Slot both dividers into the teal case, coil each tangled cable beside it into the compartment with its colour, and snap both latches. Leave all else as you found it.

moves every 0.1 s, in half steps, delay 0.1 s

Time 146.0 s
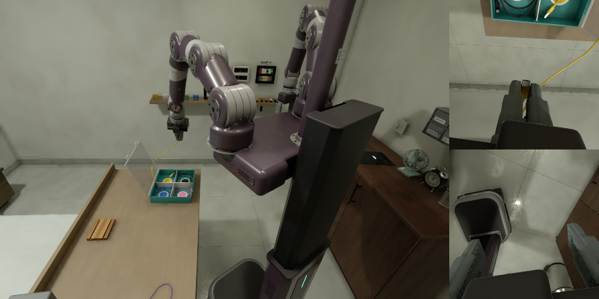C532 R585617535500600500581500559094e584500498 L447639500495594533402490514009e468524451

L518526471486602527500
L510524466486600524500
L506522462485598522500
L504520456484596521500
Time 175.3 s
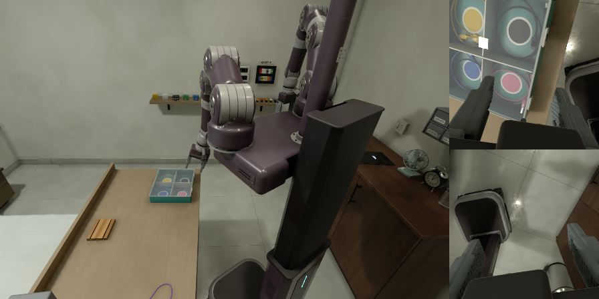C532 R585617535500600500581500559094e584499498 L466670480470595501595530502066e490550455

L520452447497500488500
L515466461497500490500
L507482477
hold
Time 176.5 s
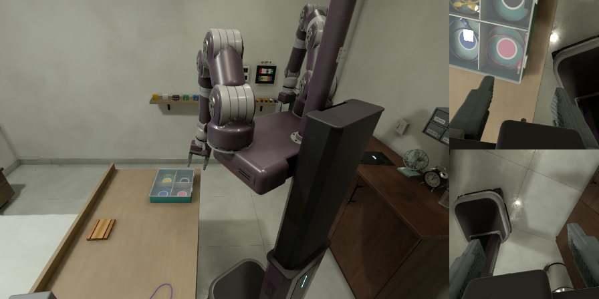C532 R585617535500600500581500559094e584500498 L471659468479598500598521501066e489536450

hold
hold
hold
hold
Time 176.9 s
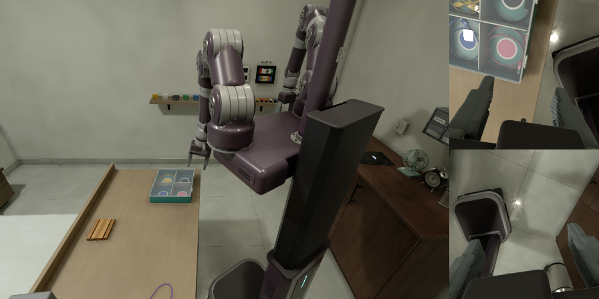C532 R585617535500600500581500559094e584500498 L471659468479598500598521501066e489536450

done
